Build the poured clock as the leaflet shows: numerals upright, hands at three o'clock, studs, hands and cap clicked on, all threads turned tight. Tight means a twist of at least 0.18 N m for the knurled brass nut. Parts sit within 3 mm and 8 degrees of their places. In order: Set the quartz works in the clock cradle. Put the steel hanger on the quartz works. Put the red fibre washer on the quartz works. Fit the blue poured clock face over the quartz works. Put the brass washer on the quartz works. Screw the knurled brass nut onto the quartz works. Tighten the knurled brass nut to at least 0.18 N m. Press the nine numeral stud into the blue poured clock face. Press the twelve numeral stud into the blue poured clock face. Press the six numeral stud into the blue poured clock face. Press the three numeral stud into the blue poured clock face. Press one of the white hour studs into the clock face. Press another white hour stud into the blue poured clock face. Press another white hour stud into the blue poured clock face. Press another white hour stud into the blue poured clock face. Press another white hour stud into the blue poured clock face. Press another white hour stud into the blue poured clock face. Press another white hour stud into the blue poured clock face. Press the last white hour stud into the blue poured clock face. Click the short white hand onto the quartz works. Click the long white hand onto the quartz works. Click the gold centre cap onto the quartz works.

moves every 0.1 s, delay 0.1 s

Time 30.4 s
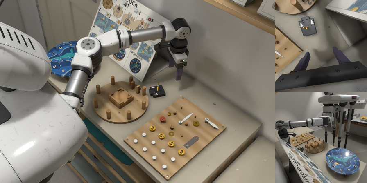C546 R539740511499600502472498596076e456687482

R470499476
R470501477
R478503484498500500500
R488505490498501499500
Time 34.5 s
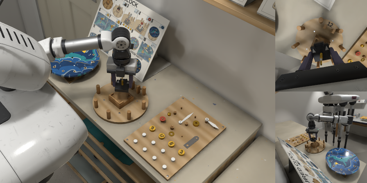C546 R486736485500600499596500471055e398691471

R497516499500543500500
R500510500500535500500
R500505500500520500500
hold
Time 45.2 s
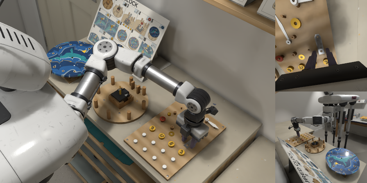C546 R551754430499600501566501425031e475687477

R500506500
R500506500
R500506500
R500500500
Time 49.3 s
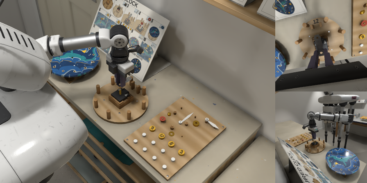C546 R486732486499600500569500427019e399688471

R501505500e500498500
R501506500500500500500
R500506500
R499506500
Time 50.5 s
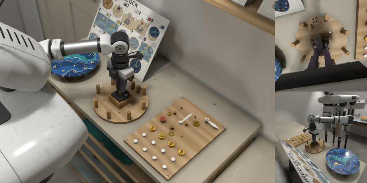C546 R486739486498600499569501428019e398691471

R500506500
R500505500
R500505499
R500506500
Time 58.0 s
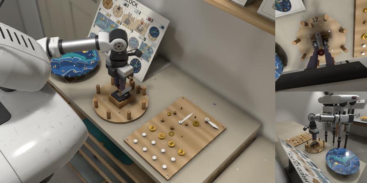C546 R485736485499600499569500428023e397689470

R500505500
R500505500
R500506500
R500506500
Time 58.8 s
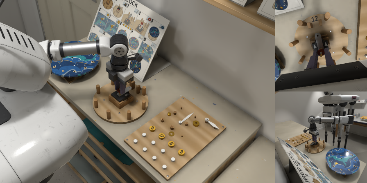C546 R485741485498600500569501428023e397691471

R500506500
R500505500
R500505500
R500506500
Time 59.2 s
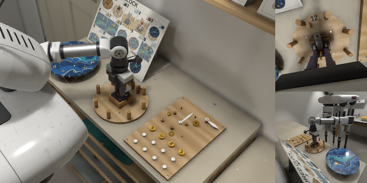C546 R485743485499600500569501428023e397692471

R500506500
R499506500
R499505500
R500500500
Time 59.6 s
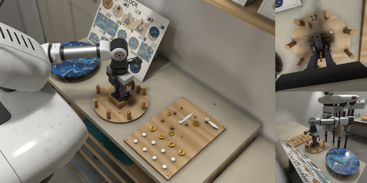C546 R485745485499600500569500428023e397693471

hold
hold
hold
hold
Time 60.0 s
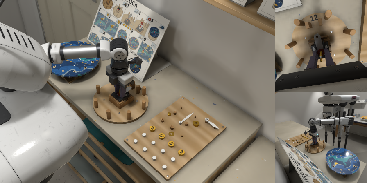C546 R485745485499600500569501428023e397693471

hold
R499500500500500500511
hold
R500500500
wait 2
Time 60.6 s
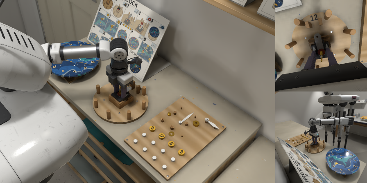C546 R485745485499600500569501428034e397693471

hold
R500496500
R500487500
R500481500500493500497
R500483500500480500500
R500486500500466500500
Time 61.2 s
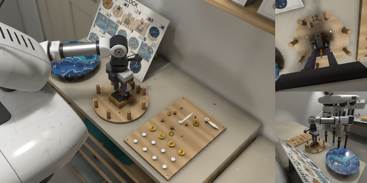C546 R485740485499600500574501433034e397689470

R500486501500456500500
R499484501499451499500
R498483502499449499500
R495484504500448500500e498473488
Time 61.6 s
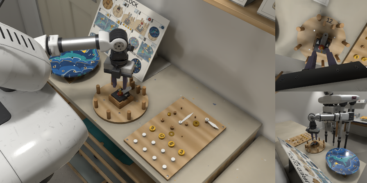C546 R484733485500600499600500492031e397681467

R493487507500449500500e496479489
R489491510500449500500e493495493
R487495512500449500500e492497493
R486499513500449500500e490502494
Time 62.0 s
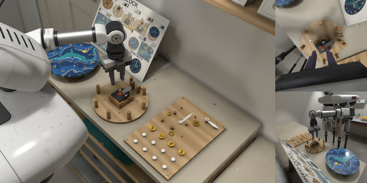C546 R481728489500600499577501564031e394675463

R486500512500449500500e491503495
R486501512500449499500e492497492
R486501513500449500500e492502495
R486501513500449500500e494502496
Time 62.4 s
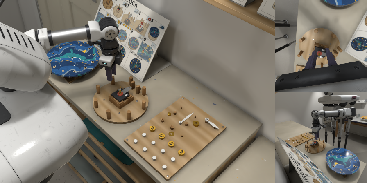C546 R475728494500600500512500599031e391676461

R486502513500449500500e494495493
R486501512500448500500e494501495
R487500511500449500500e494502496
R488501511500449500500e495500496
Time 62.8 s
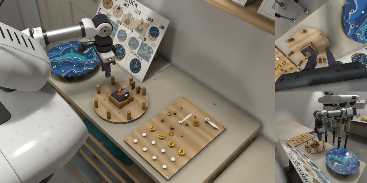C546 R469729499500600500440500580031e388676459

R490501510500449500500e496502498
R491501508500449500500e497499497
R492501507500449500500e497501498
R494500505500449500500e498502499
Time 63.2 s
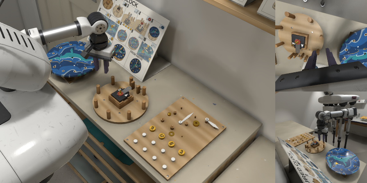C546 R465729503500600500401500517031e387676458

R495501504500449499500e499497497
R496500503500451500500e499496497
R498500502499457500500e500502501
R499500501499469500500
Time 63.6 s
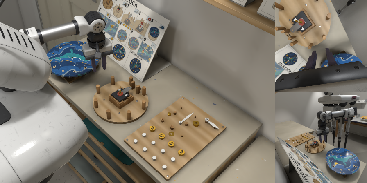C546 R463729505500600500415500447031e386676457

R499500501500485500500
R500500500
hold
hold
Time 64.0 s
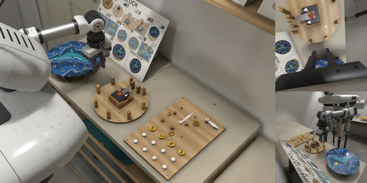C546 R463729505500600500428500431031e386675457

R500500500 B498499501
B492494505
B482486512
B473477518
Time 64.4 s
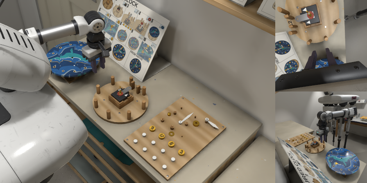C546 R461730503500600500428500430031e384675453

B464470524
B458465528
B454462531
B452460532
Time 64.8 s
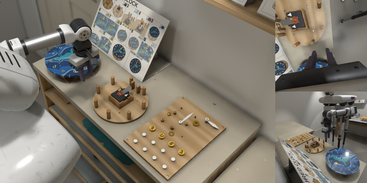C546 R447729487500600500434500425031e374675429

B452460532
B454462531
B459465528
B465470524
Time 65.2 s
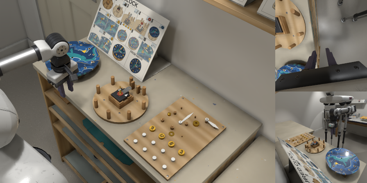C546 R431729464500600500441500419031e364675401

B472477519
B481485513
B491493506
hold
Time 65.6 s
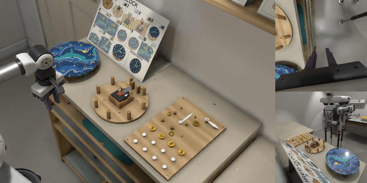C546 R424729452500600500445500416031e360675388

hold
hold
hold
hold
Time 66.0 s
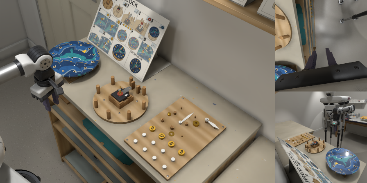C546 R424729452500600500445500416031e361675388

hold
R498501512506501495500
R497501525512502490500
R494501536517502485500
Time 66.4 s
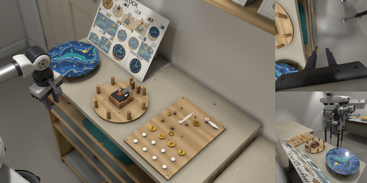C546 R423730457507599508444511418031e358679387

R493500543521503482500
R493499546524503481500
R492498547524503481500
R490498546524503481500
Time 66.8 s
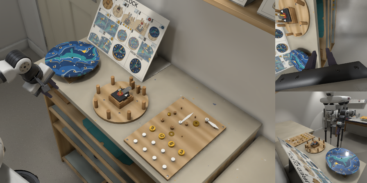C546 R421729476533586537449550430031e351696381

R488498544524503481500
R485497543524503480500
R482497542524504480500
R478497541524503481500
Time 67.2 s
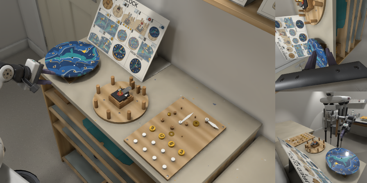C546 R415728494557556560465583455031e350721379

R475497540524503481500
R473496538524503481500
R473497535522502481500
R478499528518502485500
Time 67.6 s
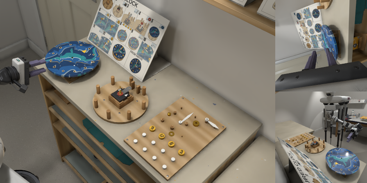C546 R404726511571516569490599488031e361744384

R485500519513501489500
R492499509507500494500
R497499503
hold
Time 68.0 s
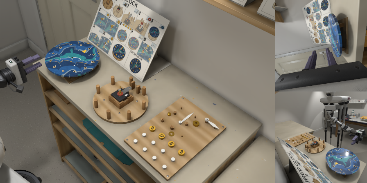C546 R399726516572500569500600500031e367750389

R500500500500500500500
hold
R500502500
R502513501
R504527502
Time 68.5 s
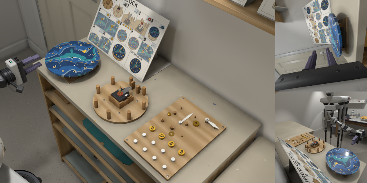C546 R400728516572500569500600500031e368751388

R506539503
R508541505
R513532511
R518519517
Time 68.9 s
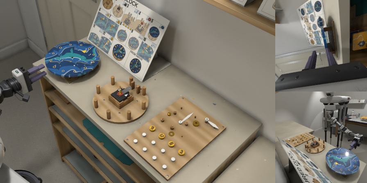C546 R403744519572500569500600500031e373757389

R520508518
R518502517
R515500515
R513500513
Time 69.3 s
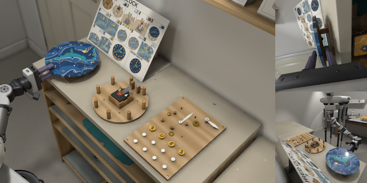C546 R412746527573500569500600500031e378755396

R508500508
hold
hold
R500500499500500500469
hold
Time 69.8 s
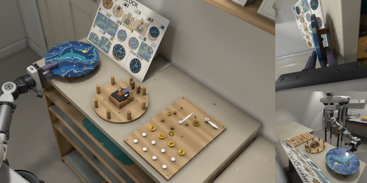C546 R413746528572500569500600500031e379754398

R500500500
hold
hold
hold
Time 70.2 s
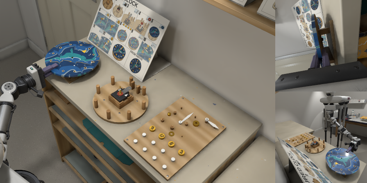C546 R413745528572500569500600500009e379754398

R500499500
R501488500
R503475497
R513469486
R525472474
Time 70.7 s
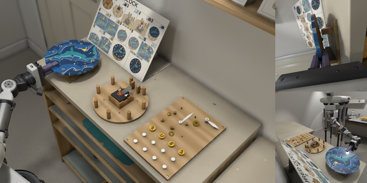C546 R414739527572501569499600499009e376753396

R533479467
R535483465
R536486464
R537488464
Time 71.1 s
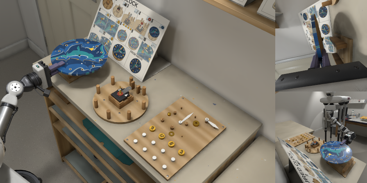C546 R430731511572501570499600499009e370756386

R537492463
R537495463e494507482
R537497463502501499500e494505484
R538498463e494502487
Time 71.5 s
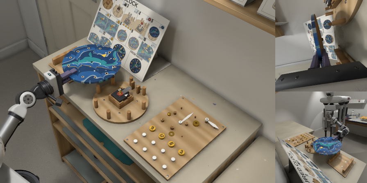C546 R443729497572501570499600499009e365757378

R538498463e498505489
R538498463500502499500
R538498463
R537499464501501498500
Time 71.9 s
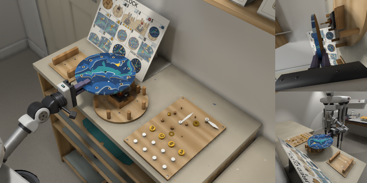C546 R459729482572502569499600499009e368763373

R529498472e524528492
R520498481e515516495
R510499490e507507498
hold
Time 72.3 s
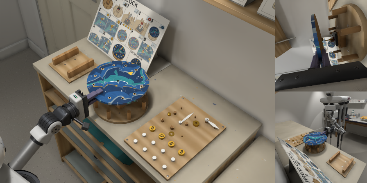C546 R470729471572501569500600499009e375772371

hold
hold
R500500500
R501501501
R501503501501499499500
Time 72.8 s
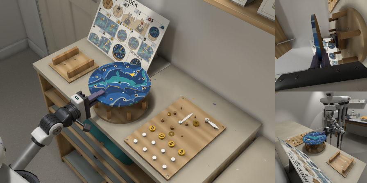C546 R470729471573501569500600499009e375772371

R501504500
R500505500
R500505500
R499504500
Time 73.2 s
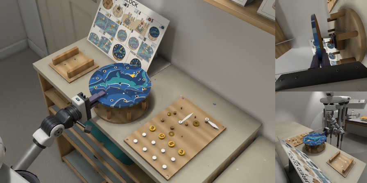C546 R471732471572500569500600500009e377774369

R499504500
R500505500
R500505500
R500504500
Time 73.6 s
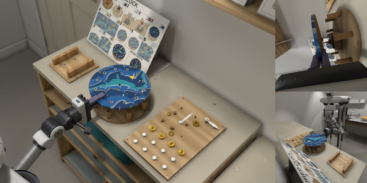C546 R471734471572500569500600500009e377774368

R500504499
R501505499
R500505500
R500504500
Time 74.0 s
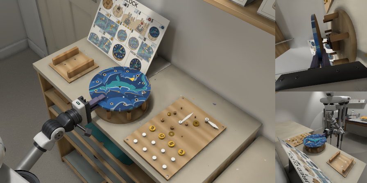C546 R471737471572500569500600500009e377775367

R500504500501500499500
R500505500
R500505500e497497498
R500499500e500500501
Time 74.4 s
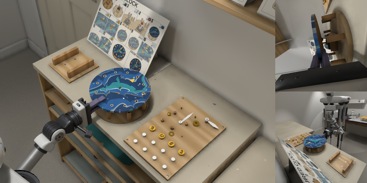C546 R471738471572498569501600501009e377775365

hold
hold
hold
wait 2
R500501501
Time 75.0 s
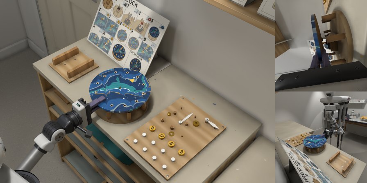C546 R471738471572500569500600500009e377775366

R499503501
hold
R499502500
hold
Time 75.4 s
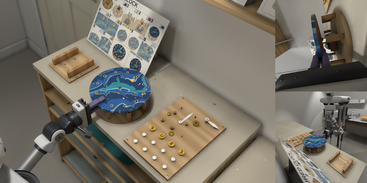C546 R470739471572498569502600501009e376775365

R500502499
hold
hold
R501502500
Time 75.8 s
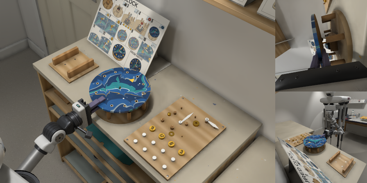C546 R470739471572498570502600501009e377776365

R501502501
hold
R500502502
R500502501
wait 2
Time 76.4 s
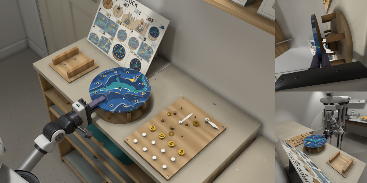C546 R471739471572498569502600501009e377776365

R499503500
R499505500
R500508500
R500510500
